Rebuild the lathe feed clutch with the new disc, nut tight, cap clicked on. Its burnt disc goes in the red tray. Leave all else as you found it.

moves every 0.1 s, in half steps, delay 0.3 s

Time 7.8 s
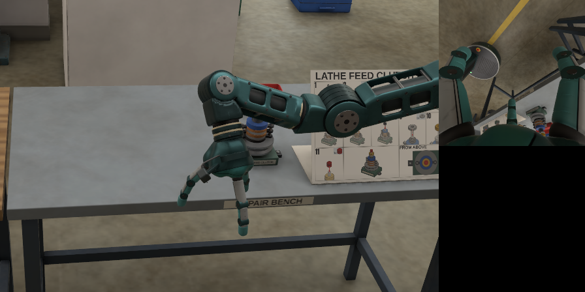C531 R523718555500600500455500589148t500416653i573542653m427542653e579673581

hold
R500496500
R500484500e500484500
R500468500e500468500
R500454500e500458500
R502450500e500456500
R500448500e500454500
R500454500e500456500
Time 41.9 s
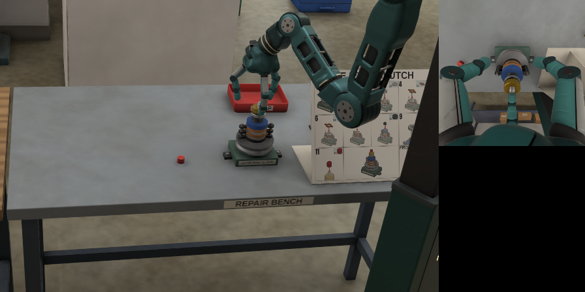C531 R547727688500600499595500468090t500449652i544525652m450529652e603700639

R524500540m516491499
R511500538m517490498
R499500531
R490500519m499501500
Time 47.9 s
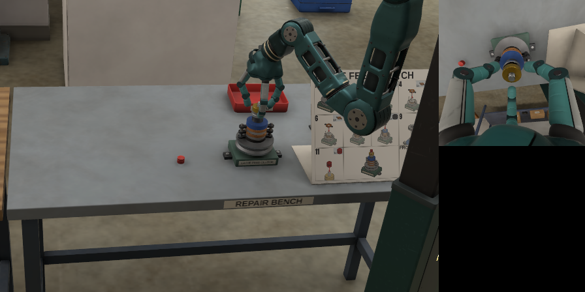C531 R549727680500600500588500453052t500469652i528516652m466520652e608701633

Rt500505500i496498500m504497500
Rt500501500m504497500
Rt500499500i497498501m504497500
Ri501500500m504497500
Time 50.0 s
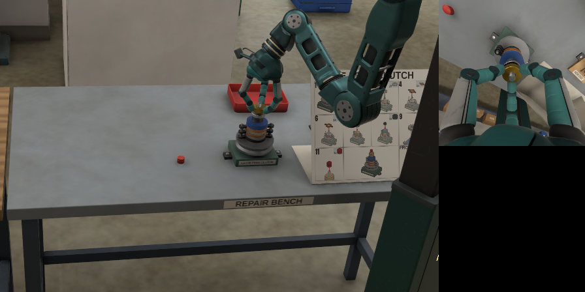C531 R549727680500600501592500539028t500477652i521512651m482510651e603700639

hold
Rt500521490i475486485m525485484
Rt500520491i476487486m524486485
R500498500t500517492i478488488m521488487
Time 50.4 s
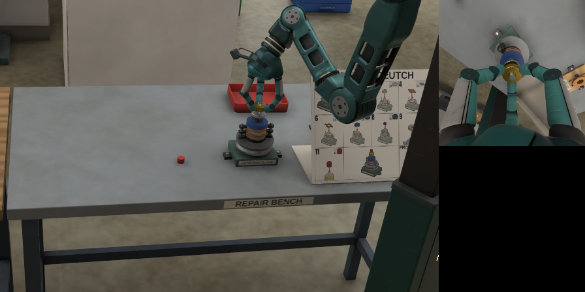C531 R549726680500600500586500550028t500477652i520512651m482510651e601700643

R500492498500504500500i478488488
R500488498500508500500i478488489m521488488
R500488498500514500500i478489488
R500488498500518500500t500520490i475487485m524486485
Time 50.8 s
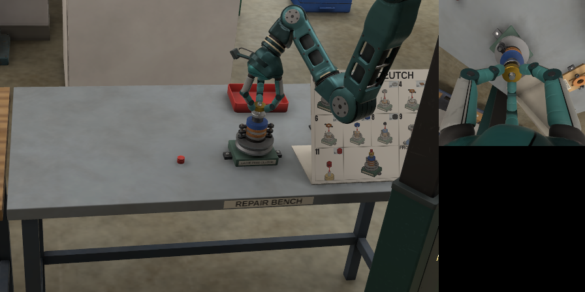C531 R549726680500600500587500550029t500477652i520512651m482511652e601700643

R500490498500520500500t500519491i476488486m523487486
R500490498500522500500t500521490i473486484m526485484
R500490498500524500500t500518492i478489488m521488488
R502490500500522500500t500520490i475487485m524486485
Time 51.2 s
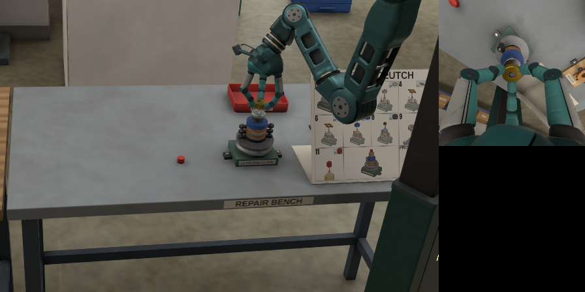C531 R549723680500600500592500539029t500477652i521512651m482511652e601700642

R500490500500522500500i475487485
R500490498500522500500t500518492i478489488m521488488
R500490498500522500500i478489488
R500490500500522500500i478489488
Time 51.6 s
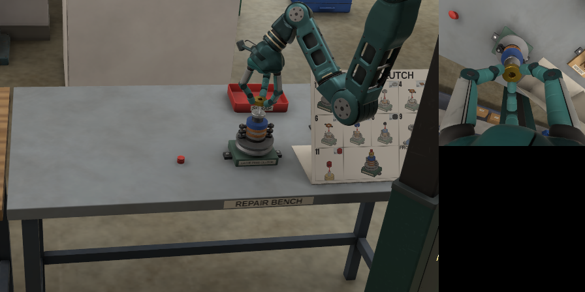C531 R549721680500600500597500525029t500477652i520512651m482511652e601700641

R500488502500522500500t500519491i476488487m523487487
R500488500500522500500t500522489i473486484m526485484
R502490500500522500500t500524487i471485481m528484481
R502490500500522500500t500525487i469484480m530483480
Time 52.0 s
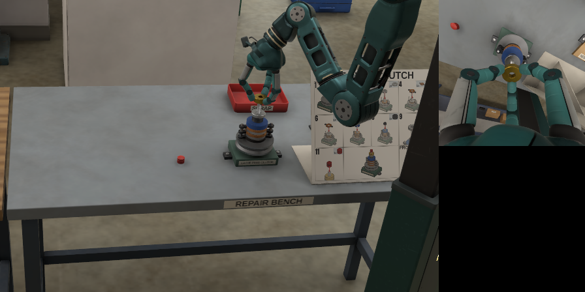C531 R549719680500600500600500507029t500477652i520512651m482511652e602700640

R500490500500522500500i469484480
R500490498500522500500i469484480
R500490498502522500500i469484480
R500490500502522500500i469484480
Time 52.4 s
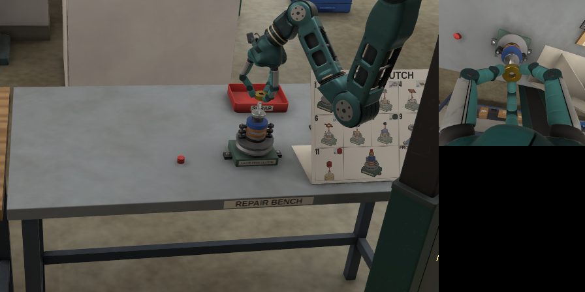C531 R549717679500600500600500491028t500477652i520512651m482510652e602700640

R500490500500522500500i469484480
R499492496500518500500i469484480
R495494489500510500500i469485480
R490496474500500500500i469485480
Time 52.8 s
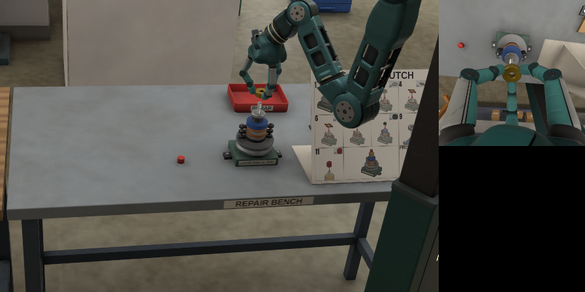C531 R549715679500600500597500475028t500477652i520512651m482510652e602700639

R478498450500490500500i469485480
R468500425500482500500i469485480
R460500409500478500500i469485480
R459506405500476500500i469485480
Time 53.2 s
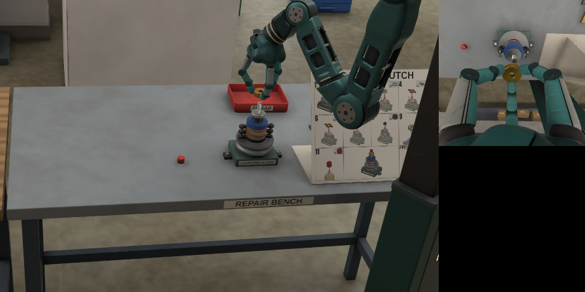C531 R548714676500600500596500472028t500477652i520512651m482510652e602700638

R463522414498476500500i469485480
R469544431498480500500i469485480
R478566452498486500500i469485480
R487586472498490500500i469485480m529483480
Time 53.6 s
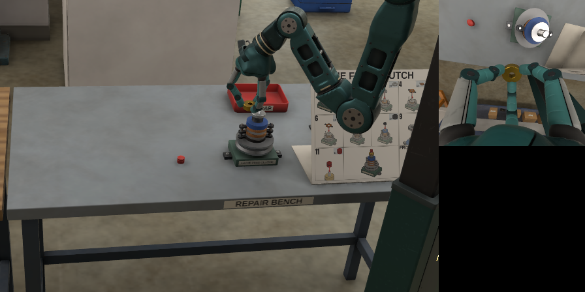C531 R539716655500600501599500490028t500477652i520512651m482510652e604701633

R495602489498492500500i469485480
R499610496499494502500i469485480
R502612500500494502500i469485480
R502608501i469485480
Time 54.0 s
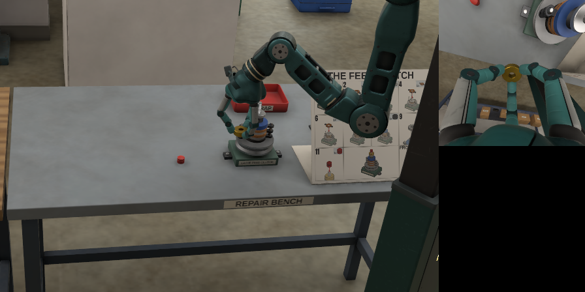C531 R536733648501600500600499498028t500477652i520512651m482510651e611701630

R500596502500496502500i469485480
R501578504i469485480
R501554504i469485480
R502532501i469485480
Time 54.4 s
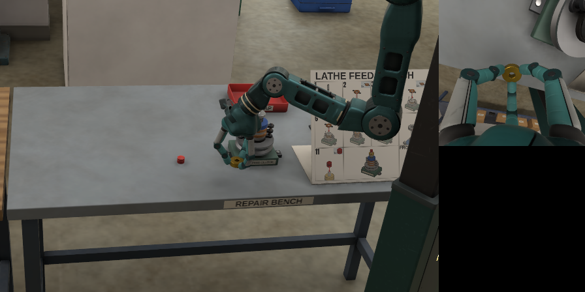C531 R536755647501600500600499502028t500477652i520512651m482510651e616701629

R500514500i469485480
Ri469485480
Ri468485480
Ri468486480
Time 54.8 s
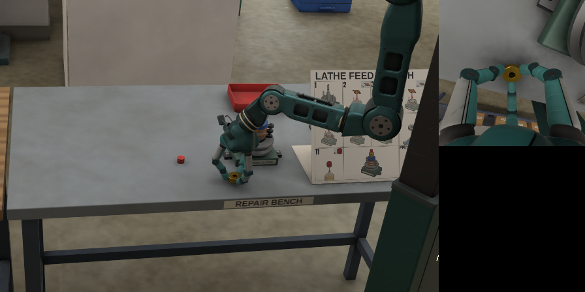C531 R536763648500600500600500502028t500477652i520512651m482510651e617701629

Ri468486480m529483481
Ri468486480
R500500502i468486480
Ri468486480
R500500500i468486480
Ri468486480
R500500500i468486480
Rt499522489i472487483m525485484
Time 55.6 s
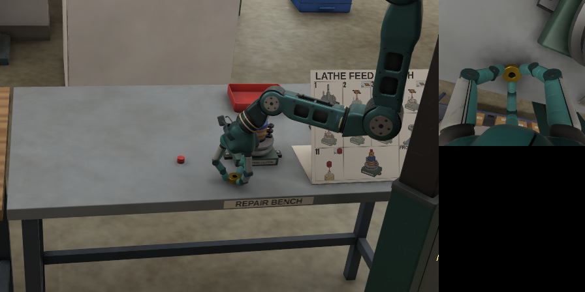C531 R536763648500600500600500502028t500477652i520512651m482510652e617701629

R500500500t500509496i487495495m511494495
Rt500499500i500500501m500500501
Rt500499500i501500500m499500500
Rt500499500i501501500m499501500
Rt500499500i501501499m499501499
Rt500496499i503502499m496502499
Rt500495500i505503500m494504500
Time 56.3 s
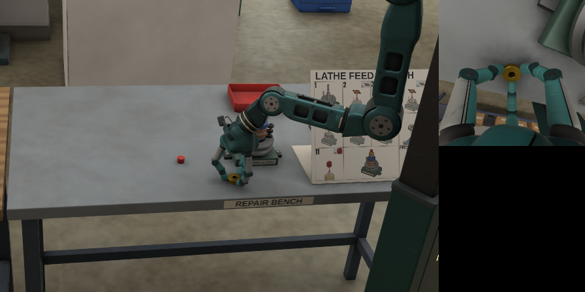C531 R536763648500600500600500502033t500475652i522513652m480512653e617701629

Ri504502501
Ri502501501
Rt500497500i502501500m497502500
R500486500i502501500
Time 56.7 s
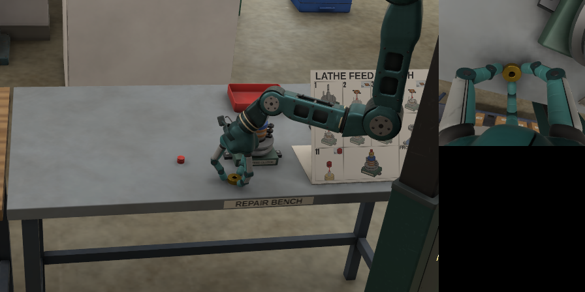C531 R536763648500600500600500502040t500471652i525514651m477514652e617701629

R500466500m498501500
R500440500500502500500
R500418500500504500500
R500404500500504498500
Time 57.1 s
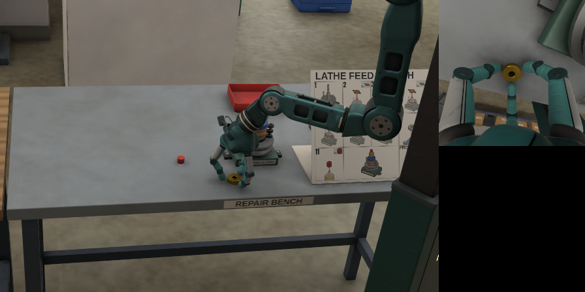C531 R536761648500600500600500502049t500467652i528516652m472516652e617701629

R500398500500504498500
R500396502500504498500
R501398504500506500500
R506408515500508500500
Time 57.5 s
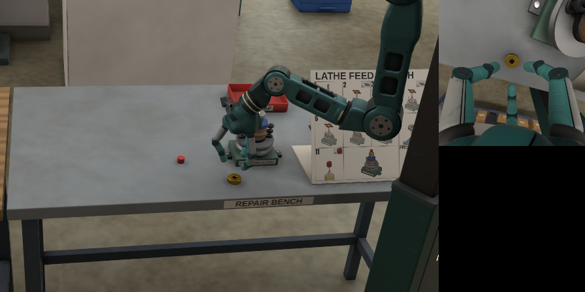C531 R536747648500600500600500500050t500467652i529517652m471516652e616701629

R511422530500510498500
R520440551500514498500
R528460567500520498500
R534478582500522498500
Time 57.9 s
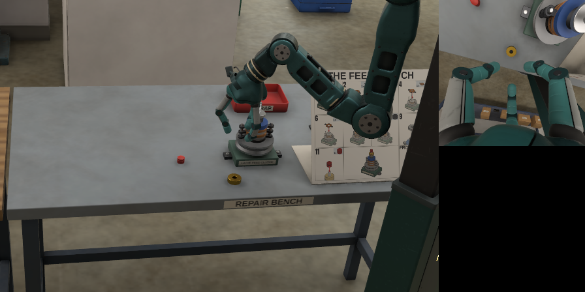C531 R537724650499600500600501495050t500467652i529517652m471517652e607701632

R538492592500522498500
R537500588500522500500
R532502575502520500500
R523510552502514500500
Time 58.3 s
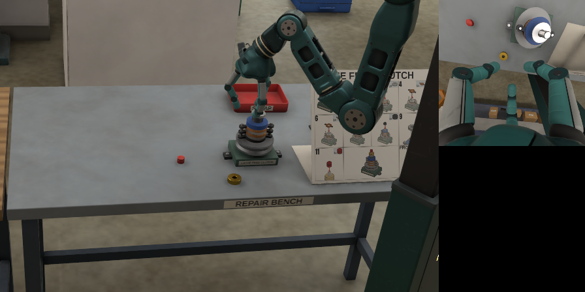C531 R543716665500600500598500481050t500467652i529517652m471517652e603701635

R514520532502508500500
R506540515
R501556506
R500556500
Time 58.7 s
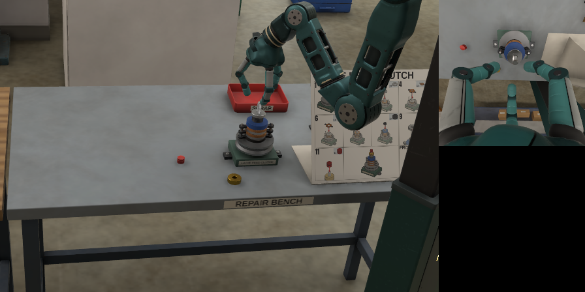C531 R548717678500600499595500470050t500467652i529517652m471517652e603700637

R502542500
R500524500500500500500
hold
hold
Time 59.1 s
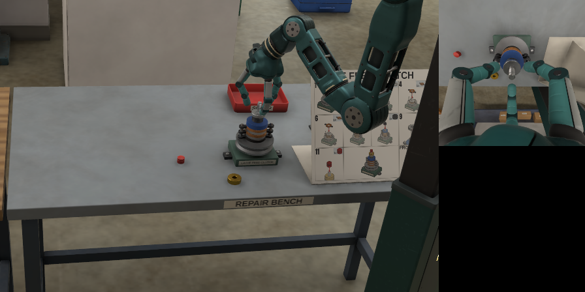C531 R549728680500600500595500468050t500467652i529517652m471517652e608701633

Ri499500500m501499500
Rt500504500i496498500m504498500
hold
Ri496498500m504498500
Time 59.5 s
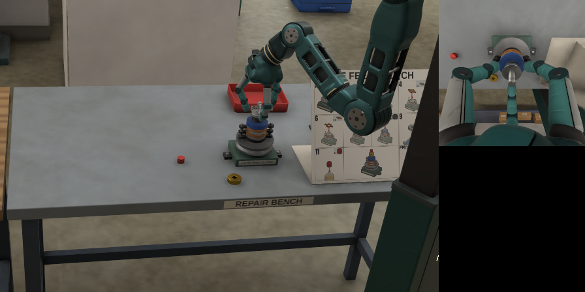C531 R549730680500600500595500468049t500467652i529517652m472516652e608701633

Rt500503500i496498500m504498500
Rt500503500m504498500
Rt500503500i496498500m504498500
Rt500503500i496498500m504498500
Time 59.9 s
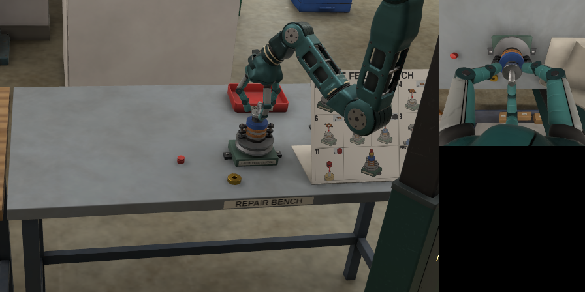C531 R549730680500600500595500468040t500471652i524514652m476514652e608701633

Rt500503500i499499500m504498500
Rt500499501m501500500
Rt500504499i492496497m507496497
hold
Rt500506498m507496497
